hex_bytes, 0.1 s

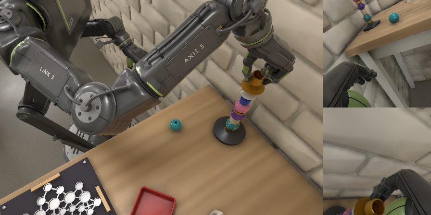R 225 390 353, -1 100 -1, 100 1 1, 23, tips 16 27 124, 23 65 125, 6 65 125, -10 41 58, -21 40 53. L -79 690 618, 13 95 -30, -82 27 50, 96, tips 15 12 123, 21 -106 124, 4 -106 125, -13 -107 122, -28 -104 102. Base. Camera 1553, 1 83 56, 100 -1 0

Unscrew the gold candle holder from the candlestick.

8008008008037FF599EB4800800800800800800800800800800800800800800800800800800800800800000800800800800800800800800800800800800800800800800800800
